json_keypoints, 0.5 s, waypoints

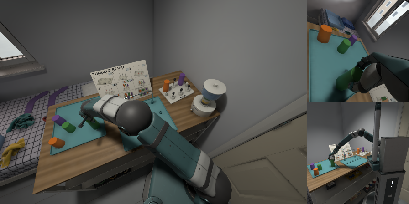R 279 671 102, 0 0 -100, 34 94 -1, 42, tips 15 17 124, 24 75 125, 6 74 125. Base. Camera 13 188 765, 60 12 -79, 20 -98 0
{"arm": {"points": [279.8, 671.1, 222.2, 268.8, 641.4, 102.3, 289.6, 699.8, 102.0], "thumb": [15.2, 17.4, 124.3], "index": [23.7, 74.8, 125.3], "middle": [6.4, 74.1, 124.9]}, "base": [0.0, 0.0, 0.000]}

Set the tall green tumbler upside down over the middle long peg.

{"arm": {"points": [338.5, 631.4, 262.2, 327.9, 610.3, 142.2, 348.3, 652.7, 142.1], "thumb": [16.2, 27.6, 122.9], "index": [23.7, 68.2, 124.8], "middle": [6.3, 69.7, 124.0]}, "base": [0.6, 0.0, 0.000]}
